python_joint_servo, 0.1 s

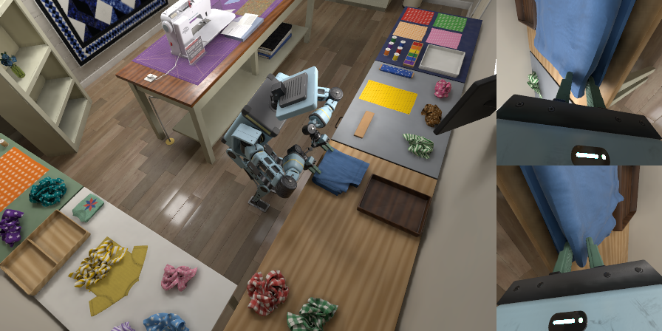R joints 113 29 -110 136 -159 97 24, 461 -98 59, 79 1 -62, 62 -5 79, 27. L joints 108 32 -106 134 18 -96 13, 471 105 54, 78 -1 -62, -62 5 -78, 26. Torso joints 374. Base. Camera 649 -1097 1576, -33 46 -82, 87 49 -8
right.servo_j([1.974, 0.513, -1.923, 2.368, -2.783, 1.694, 0.424])
right.gripper.move(0.027)
left.servo_j([1.889, 0.565, -1.846, 2.346, 0.316, -1.674, 0.229])
left.gripper.move(0.026)
torso.move(0.374)
base.move(0.000, 0.000, 0.000)

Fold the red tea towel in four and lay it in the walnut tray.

right.servo_j([1.982, 0.508, -1.909, 2.397, -2.741, 1.715, 0.432])
left.servo_j([1.892, 0.569, -1.828, 2.380, 0.351, -1.697, 0.232])
left.gripper.move(0.029)
